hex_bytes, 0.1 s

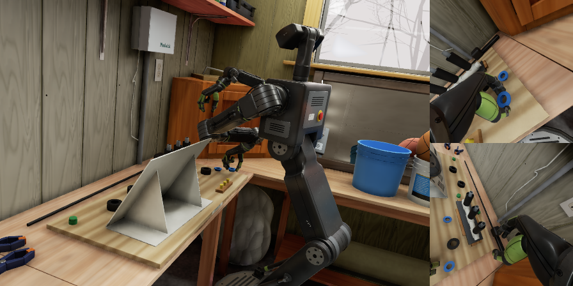R -5 254 1742, -1 100 0, -95 -1 -32, 35, tips 15 22 124, 24 72 126, 6 72 126, -10 40 66, -22 39 60. L 155 526 1664, 0 100 0, 89 0 -46, 34, tips 16 -23 124, 24 -71 125, 6 -72 125, -10 -41 58, -21 -41 53. Base. Camera 584, 3 24 97, 99 -12 0

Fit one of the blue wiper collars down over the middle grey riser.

800800800800800800A4480080080080080080080080080080080080080080080079E79D6FB800801831CC4800800800800800800800800800800800800800800800800800800
